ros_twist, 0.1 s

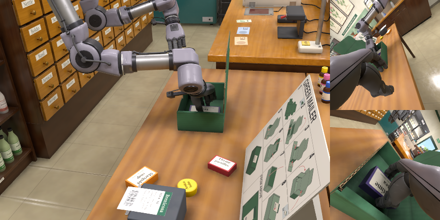R 505 -218 876, 26 3 -97, 22 97 9, 60, tips 15 8 125, 24 83 125, 5 84 125, -12 42 56, -28 39 51. L 426 127 959, 9 -17 -98, 1 99 -16, 50, tips 15 -14 124, 23 -79 125, 5 -79 125, -11 -40 66, -27 -38 60. Base. Camera 352 -1289 1504, 1 87 -49, 100 -5 -6

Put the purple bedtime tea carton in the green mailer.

right_twist: {linear: {x: -0.001, y: -0.005, z: -0.022}, angular: {x: 0.00, y: 0.00, z: 0.00}}
right_gripper: {position: 0.045}
right_thumb: {thumb_x: -0.008, thumb_y: -0.030, thumb_z: -0.006}
right_index: {index_x: 0.000, index_y: 0.012, index_z: 0.002}
right_middle: {middle_x: 0.000, middle_y: 0.011, middle_z: 0.004}
right_ring: {ring_x: 0.000, ring_y: 0.000, ring_z: 0.000}
right_little: {little_x: -0.002, little_y: 0.009, little_z: 0.001}
left_twist: {linear: {x: 0.000, y: 0.000, z: 0.000}, angular: {x: 0.00, y: 0.00, z: 0.00}}
left_gripper: {position: 0.050}
left_thumb: {thumb_x: 0.000, thumb_y: 0.000, thumb_z: 0.000}
left_index: {index_x: 0.000, index_y: 0.000, index_z: 0.000}
left_middle: {middle_x: 0.000, middle_y: 0.000, middle_z: 0.000}
left_ring: {ring_x: 0.000, ring_y: 0.000, ring_z: 0.000}
left_little: {little_x: 0.000, little_y: 0.000, little_z: 0.000}
cmd_vel: {linear: {x: 0.000, y: 0.000}, angular: {z: 0.00}}
